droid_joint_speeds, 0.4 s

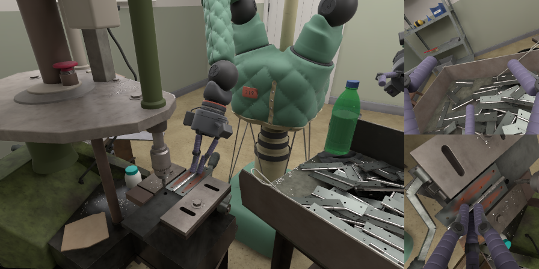R joints -20 41 64 41 104 -27 -10, 645 66 92, 52 2 -85, 85 3 53, 9. L joints 73 12 33 128 113 85 -9, 356 440 285, 99 9 -7, 9 -99 8, 102. Torso joints 150. Camera 1031 416 454, -68 -57 -46, -63 78 -4

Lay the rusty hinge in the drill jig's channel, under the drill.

[0.06, 0.43, -0.46, -0.18, 0.38, -0.03, -0.48, 1.00, 0.00, 0.00, 0.00, 0.00, 0.00, 0.00, 0.00, 0.00, 0.000]
